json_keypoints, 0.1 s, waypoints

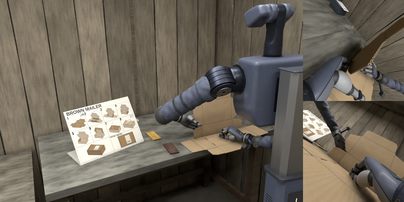R 454 -12 808, 70 43 -58, 48 32 82, 0, tips 14 52 120, 21 57 126, 4 54 126, -13 50 122, -28 49 110. L 482 111 895, -69 -66 -30, -72 58 38, 96, tips 15 12 123, 21 -109 123, 4 -108 124, -12 -104 122, -28 -104 102. Base. Camera -893 744 1522, 93 -22 -30, -24 -97 -4
{"right": {"points": [370.3, -63.1, 877.3, 448.9, -15.0, 799.8, 458.6, -8.6, 816.1], "thumb": [14.2, 52.4, 120.0], "index": [21.2, 57.0, 126.5], "middle": [3.6, 53.8, 126.4], "ring": [-13.1, 50.0, 122.4], "little": [-27.9, 48.8, 109.5]}, "left": {"points": [563.8, 191.0, 930.7, 439.6, 144.6, 917.1, 523.5, 77.9, 872.8], "thumb": [14.9, 12.2, 123.0], "index": [20.7, -108.7, 122.8], "middle": [3.8, -108.2, 124.4], "ring": [-11.7, -104.5, 122.1], "little": [-28.2, -104.3, 102.3]}, "base": [0.0, 0.0, 0.000]}

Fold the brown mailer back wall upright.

{"right": {"points": [370.8, -61.9, 862.6, 446.4, -14.9, 781.5, 456.9, -8.1, 797.8], "thumb": [15.2, 48.2, 121.9], "index": [20.7, 48.1, 123.3], "middle": [4.4, 46.9, 124.0], "ring": [-12.5, 47.2, 121.5], "little": [-27.8, 49.5, 109.5]}, "left": {"points": [567.9, 197.5, 918.2, 445.3, 145.8, 911.2, 529.3, 83.6, 860.9], "thumb": [15.0, 11.9, 123.1], "index": [21.7, -104.6, 124.8], "middle": [3.7, -103.2, 126.4], "ring": [-12.6, -104.5, 122.1], "little": [-27.7, -104.7, 101.8]}, "base": [-0.1, 0.0, 0.001]}
